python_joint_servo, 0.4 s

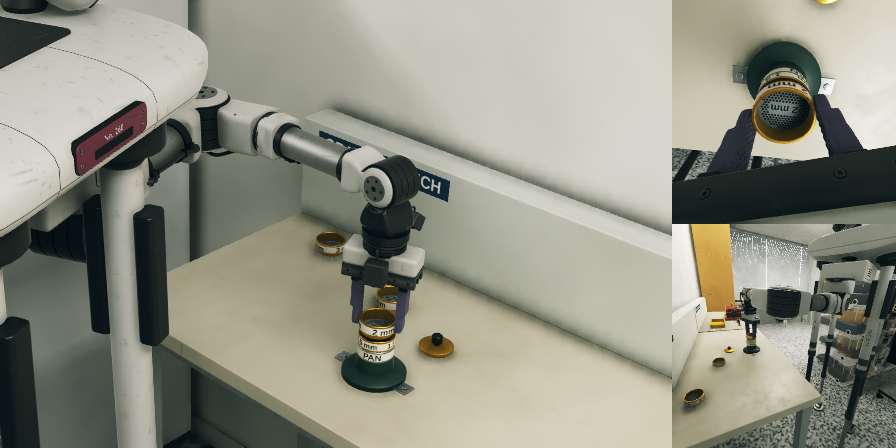R joints -4 92 88 117 87 91 67, 490 -354 99, -1 0 -100, 0 -100 0, 55. Torso joints 621. Base. Camera -873 -732 978, 84 28 -46, 34 -94 5
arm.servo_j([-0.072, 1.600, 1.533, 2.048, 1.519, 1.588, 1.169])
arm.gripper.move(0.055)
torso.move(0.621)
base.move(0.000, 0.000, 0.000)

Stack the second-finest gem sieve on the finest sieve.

arm.servo_j([-0.072, 1.590, 1.550, 2.049, 1.536, 1.577, 1.170])
arm.gripper.move(0.046)
